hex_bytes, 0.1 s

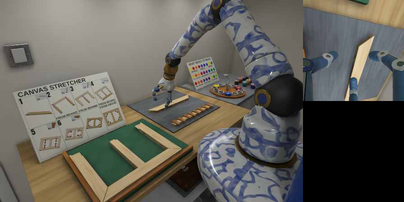R 58 426 932, -16 96 23, -33 -28 90, 69, tips 0 -42 147, 37 21 146, -37 21 147. Base. Camera 1325, -1 42 91, 100 2 0

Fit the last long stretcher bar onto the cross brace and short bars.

7138C886E8807F5731848800800800800800800800800800800800800
